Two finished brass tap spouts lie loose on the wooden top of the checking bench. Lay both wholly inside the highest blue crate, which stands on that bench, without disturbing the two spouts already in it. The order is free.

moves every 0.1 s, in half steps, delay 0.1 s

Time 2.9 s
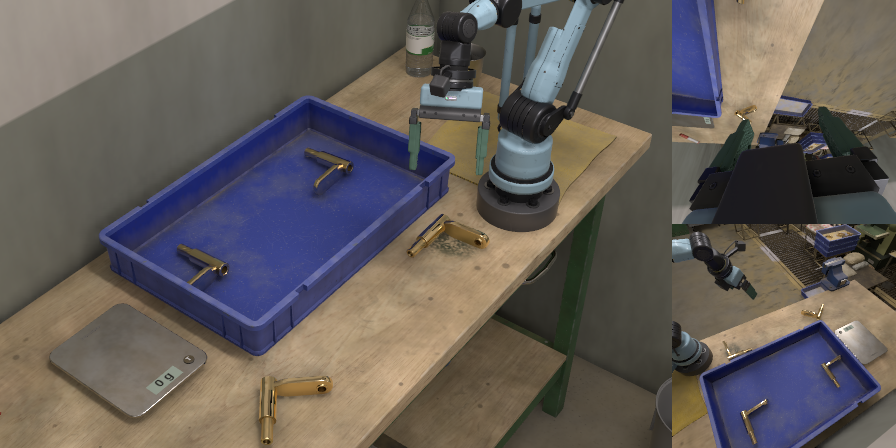C539 R537737573494590457599499484094

hold
R503508508503496501500
R507520517503492501500
R510532529506484501500
R513538537509478503500
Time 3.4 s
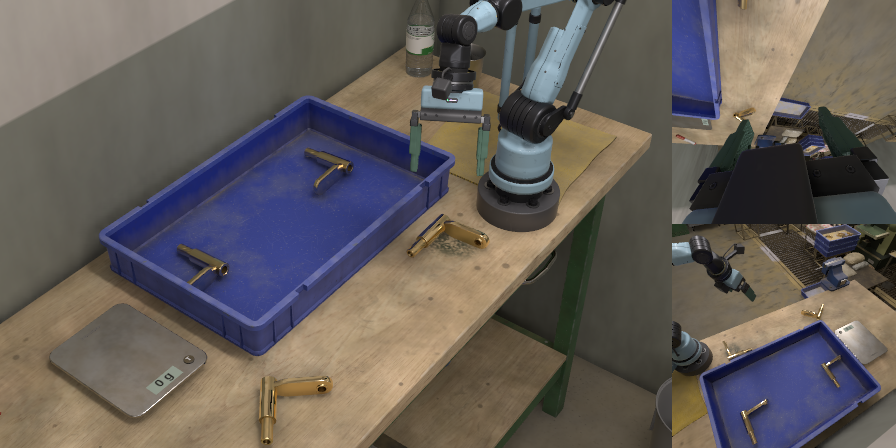C539 R538740576496591459599500490094

R515542541512472504500
R516544542515470504500
R513544542517468503500
R513542542517466503462
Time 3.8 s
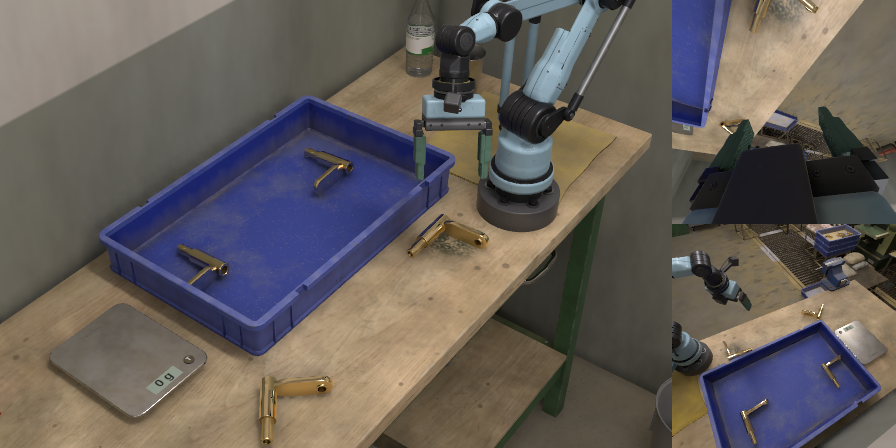C539 R542749585501595468599503511094

R513540537515466504500
R513538537515466504500
R510538537515466504500
R510538537517466503500
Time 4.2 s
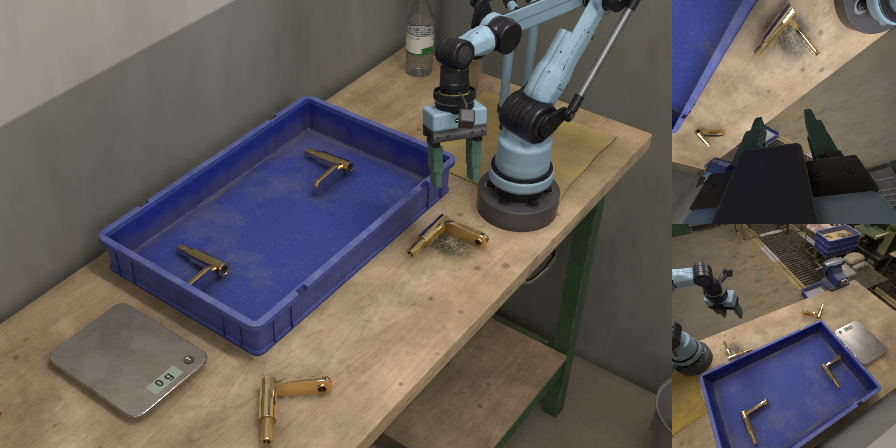C539 R544757593504598478593504536056

R512538536517466503500
R512538536515468504500
R510540537515466504500
R510540537515466504500
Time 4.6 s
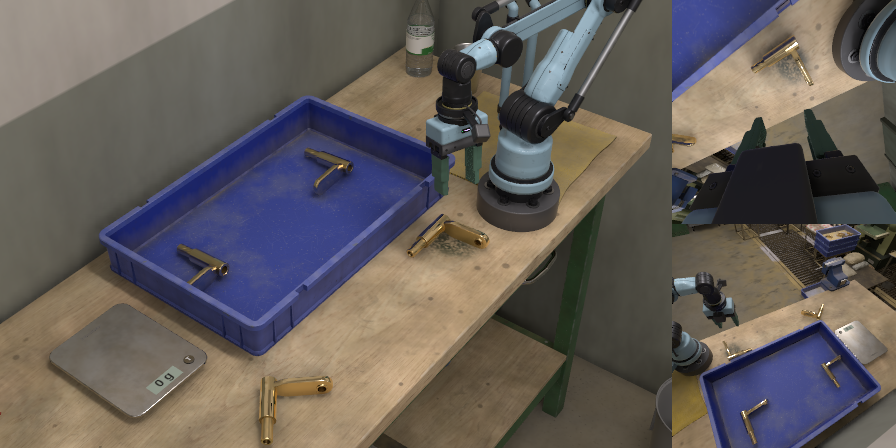C539 R546766600505599491582501557056

R510542537516466506500
R511546538516468506500
R510548537515470504500
R508548533513474501500
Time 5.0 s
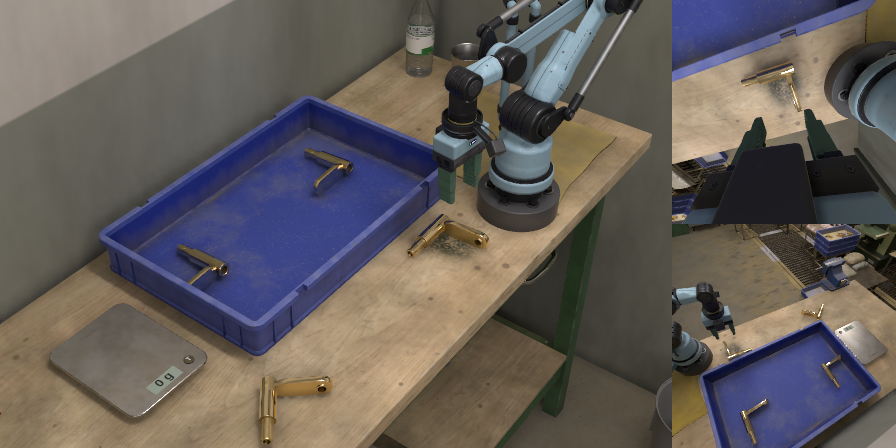C539 R548775608502600502567497575056

R508542526510478501500
R504534517507486503500
R504522509504492502500
R501510504
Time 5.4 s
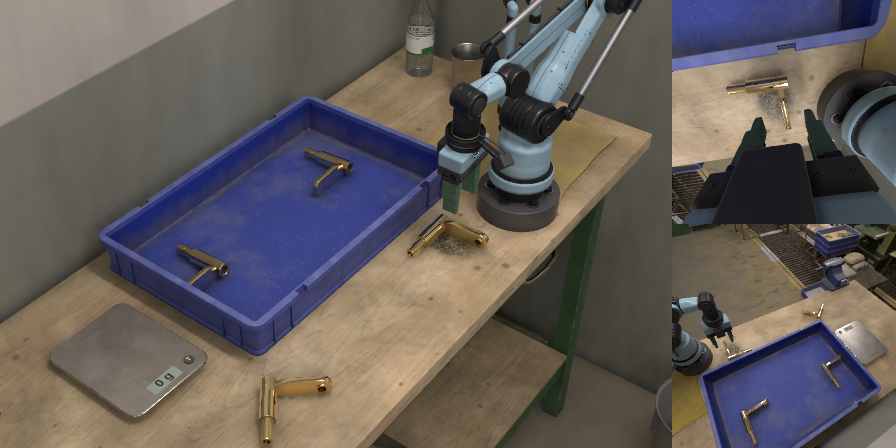C539 R549782612500600508557494582056

hold
hold
R500502500
R500516500
R501534502
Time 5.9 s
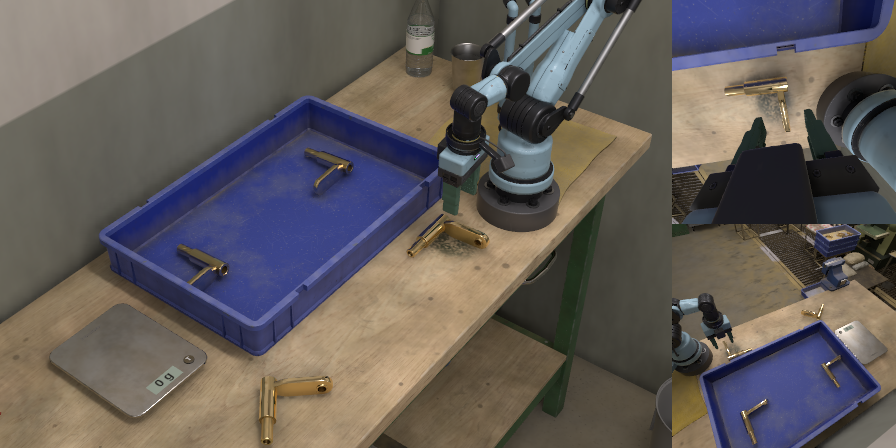C539 R549783612500600508557493582056

R499548503
R499554503
R499552503
R501546502
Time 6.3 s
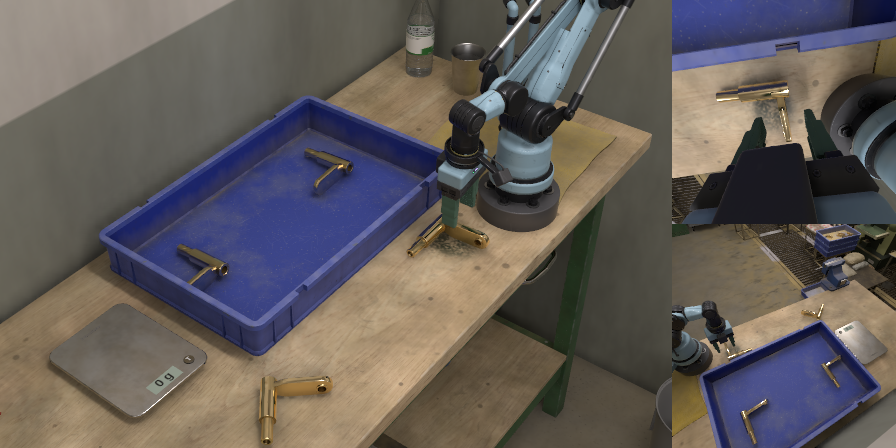C539 R549793613500600508557493582056

R500536500
R500528500500500500473
R501518502
R501512502
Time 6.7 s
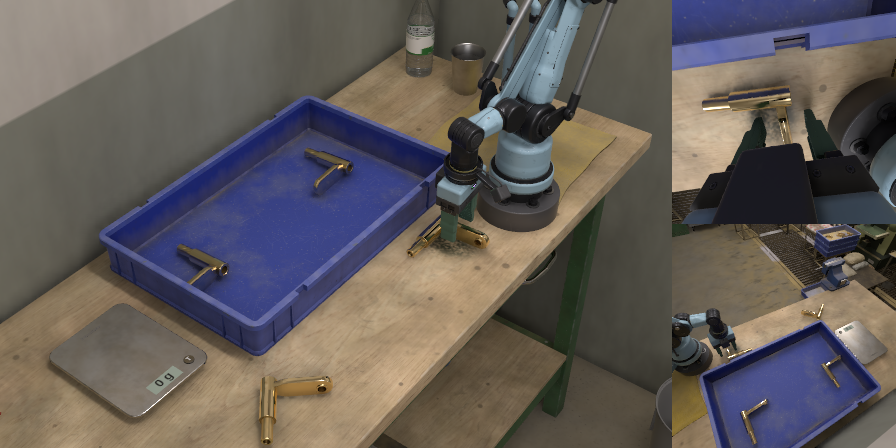C539 R549800613500600508557493582056

hold
hold
hold
R500500500500500500471
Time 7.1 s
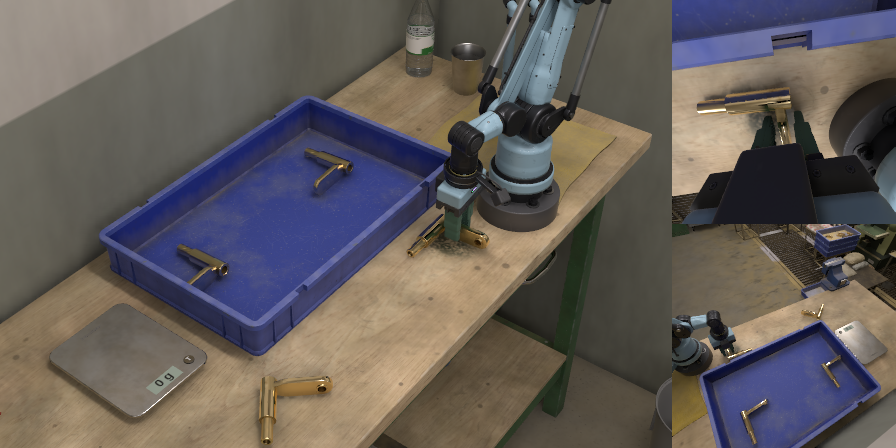C539 R550801613500600508557493582029

hold
hold
hold
hold
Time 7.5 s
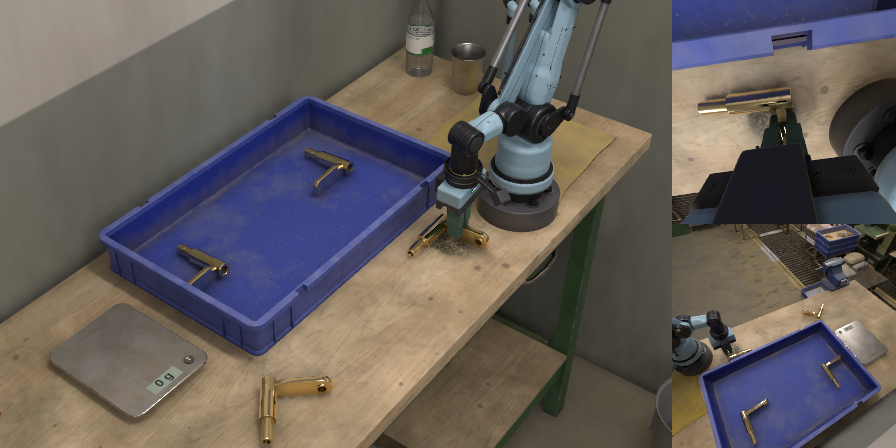C539 R550801613500600508557493582011

hold
R500490500
R500478500
R497462499
R496446501
R489430502500498500500
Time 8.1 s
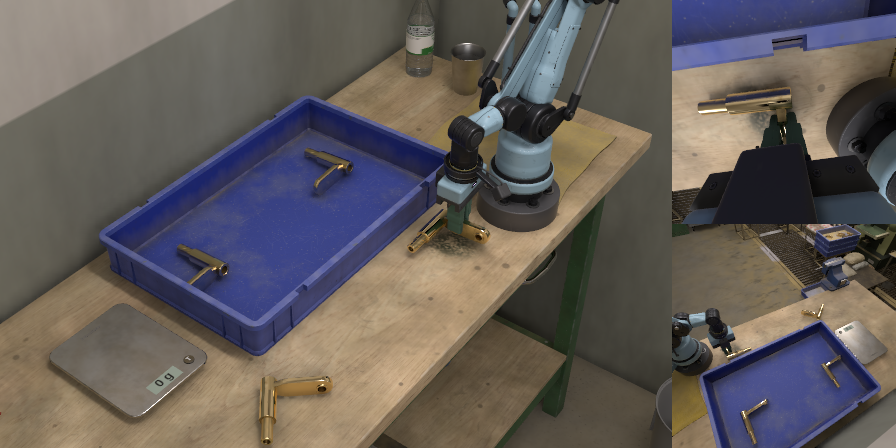C539 R549796613501600508557493582011

R483418504500494500500
R462416508500488500500
R439418514501482502500
R417434519501478502500
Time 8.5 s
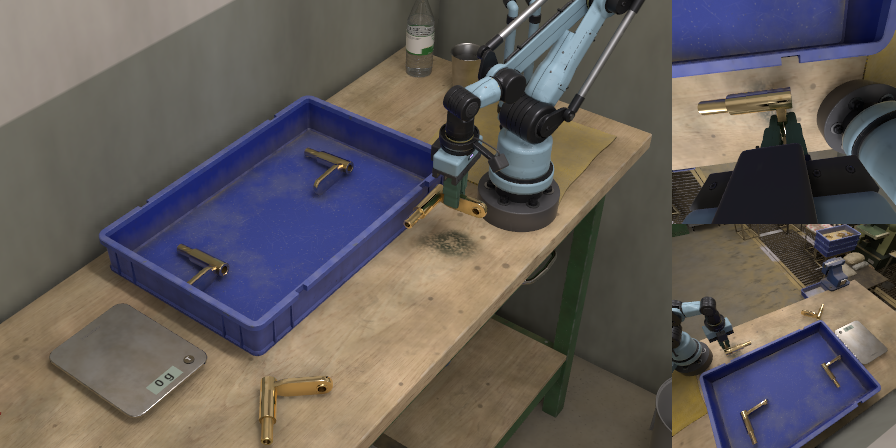C539 R544780614501600508552493585011

R403454521501474502500
R396474523500470500500
R390488525499468503500
R391504524499470503500
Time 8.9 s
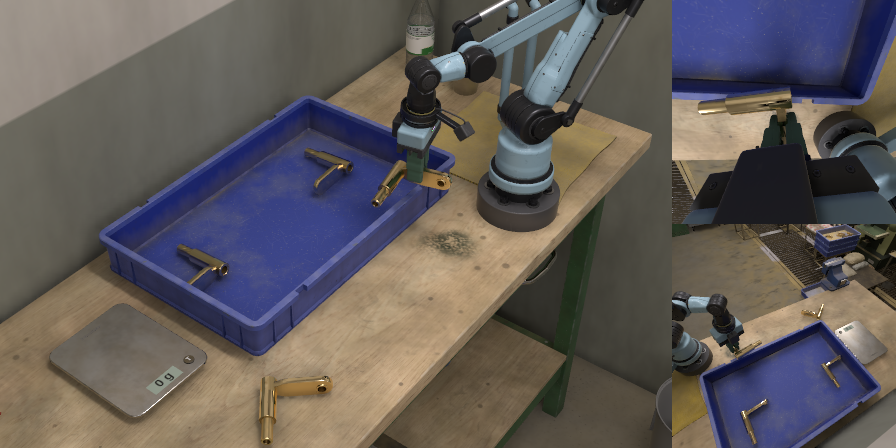C539 R524771619500600508535493593011

R393516523501472502500
R397534522501474502500
R406550521499476503500
R429562516499482503500
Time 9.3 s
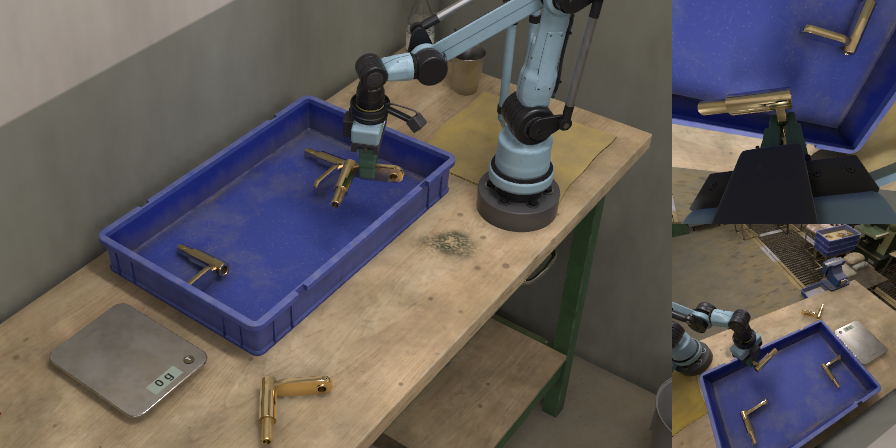C539 R500778625498600507514493599011

R452566510499488503500
R473558503
R488542501
R497522499500500500500
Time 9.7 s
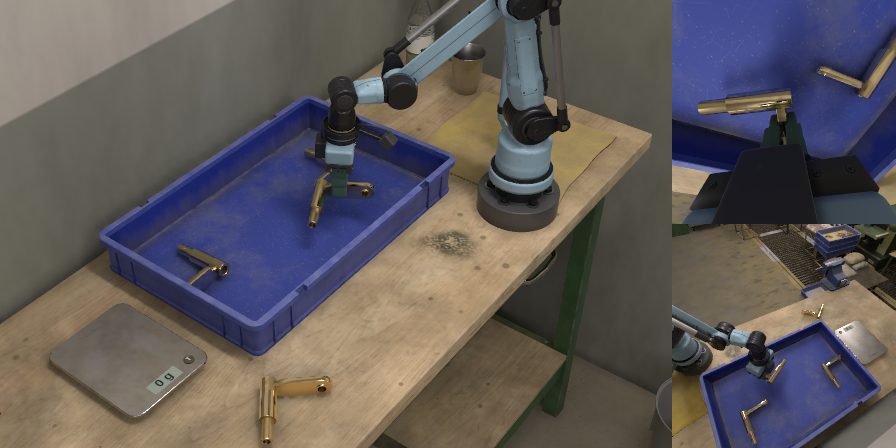C539 R494789626496600507509493599011

R500508500
hold
hold
R500514500
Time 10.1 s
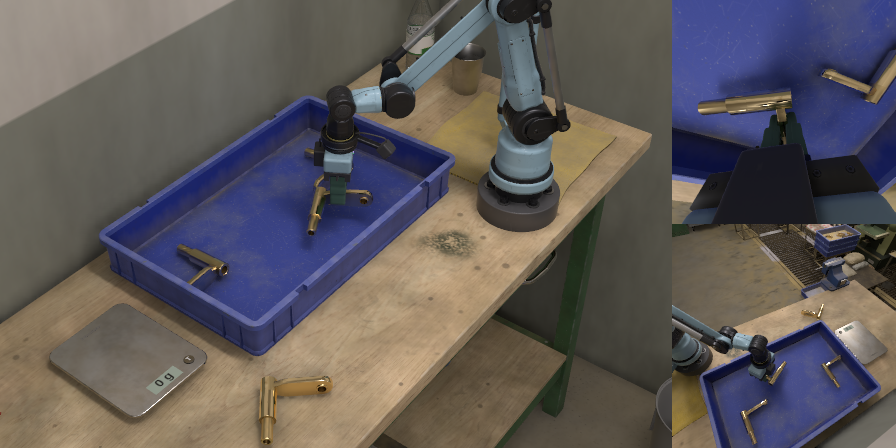C539 R494791626497600507509493599011

R500532500
R500536500
R499528498
R499518498
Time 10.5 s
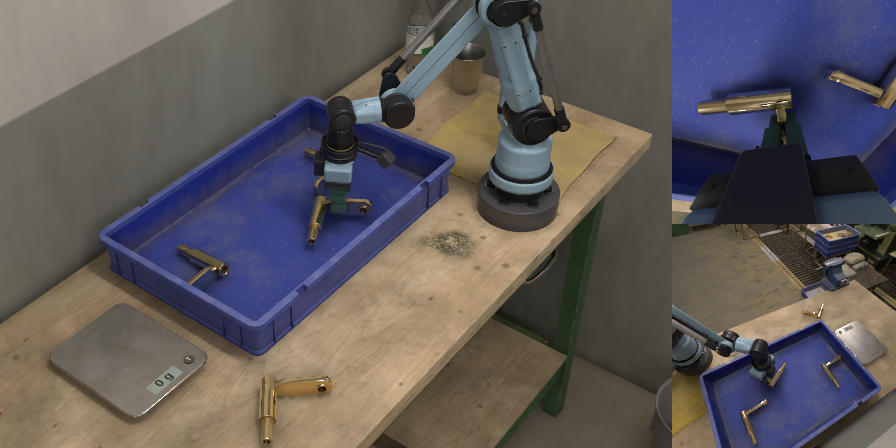C539 R494798626497600508509493599011

R500514500498500501540
R500506500498500501540
R500500500500500500540
R500500500500500500540
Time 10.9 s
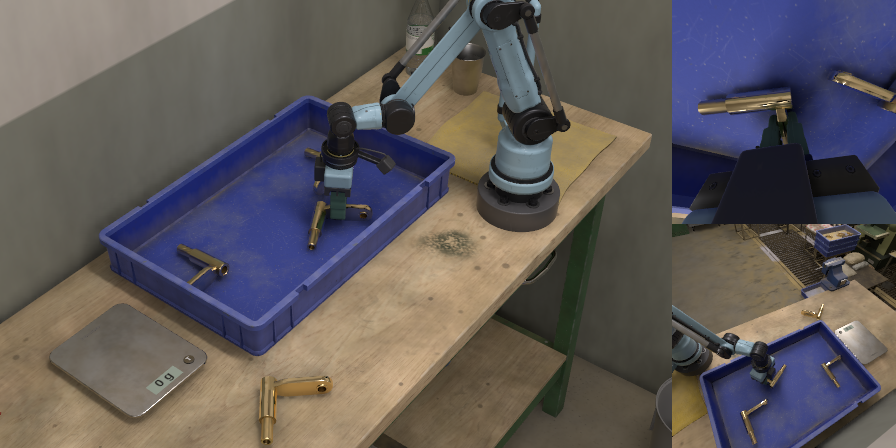C539 R493800626496600507509493599028

R500500500500500500528
hold
hold
hold
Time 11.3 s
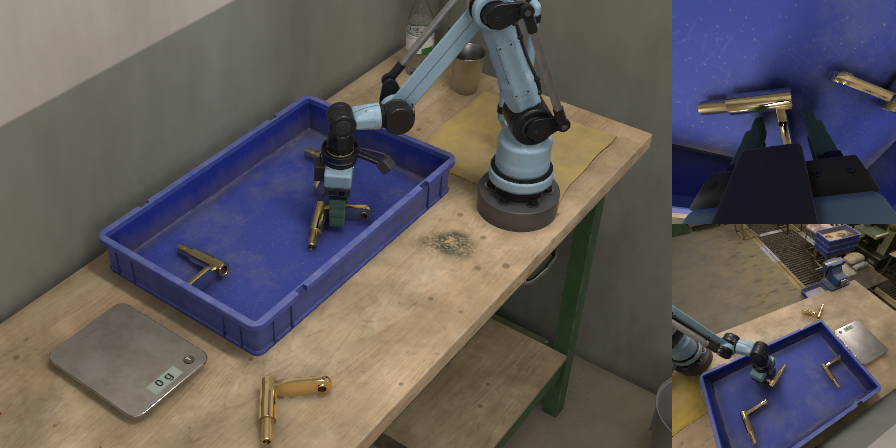C539 R493800626496600507509493599056

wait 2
R500480500
R499460496
R499440484
R498430465
